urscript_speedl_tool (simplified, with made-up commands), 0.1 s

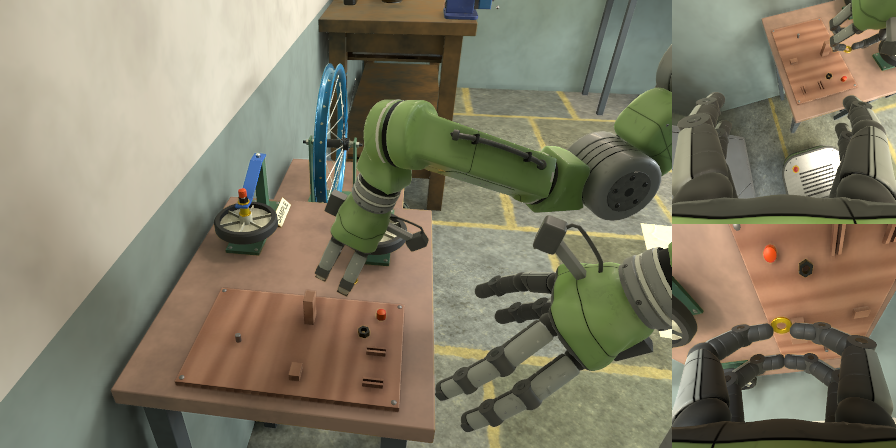R -4 486 579, -32 94 9, -31 -1 -95, 16, tips 19 -18 131, 18 14 131, -18 7 128, -18 -7 128. L 137 376 338, -65 70 28, 44 5 90, 126, tips 18 74 147, 18 -74 147, -18 -74 147, -18 74 147. Base. Camera 1333, -1 56 83, 100 1 0

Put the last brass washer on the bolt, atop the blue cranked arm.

right: speedl(in_tool([-0.052, -0.224, -0.073, 0.17, 0.03, 0.43]), a=5)
right: rq_move(253)
right: set_thumb([0.000, 0.010, -0.010])
right: set_index([0.000, 0.000, 0.000])
right: set_middle([0.000, 0.000, 0.000])
right: set_ring([0.000, 0.000, 0.000])
left: speedl(in_tool([0.000, 0.000, 0.000, 0.00, 0.00, 0.00]), a=5)
left: rq_move(0)
left: set_thumb([0.000, 0.000, 0.000])
left: set_index([0.000, 0.000, 0.000])
left: set_middle([0.000, 0.000, 0.000])
left: set_ring([0.000, 0.000, 0.000])
set_base([0.000, 0.000, 0.00])
